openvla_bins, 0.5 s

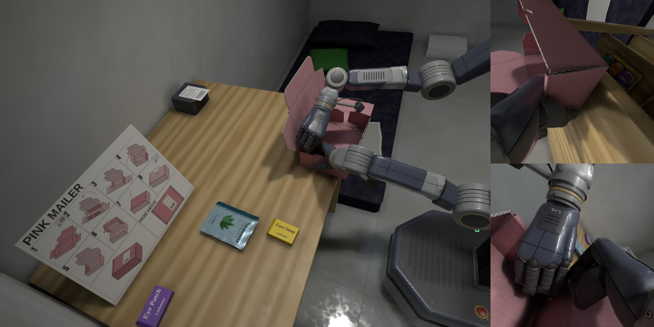R 204 -41 988, -28 75 60, -32 51 -79, 0, tips 21 44 80, 18 43 123, 6 44 74, -10 40 66, -22 39 60. L 235 14 1020, -55 41 72, -40 63 -66, 4, tips 13 -47 123, 20 -66 123, 5 -66 124, -13 -65 121, -27 -85 110. Base. Camera 1613, -14 -64 -76

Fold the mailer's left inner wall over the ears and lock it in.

126 119 117 128 128 128 0 128 128 128 126 137 132 128 128 128 128 128 128 128 128 128 129 126 126 126 132 125 1 128 128 128 128 128 128 128 128 128 128 128 128 128 128 128 128 128 128
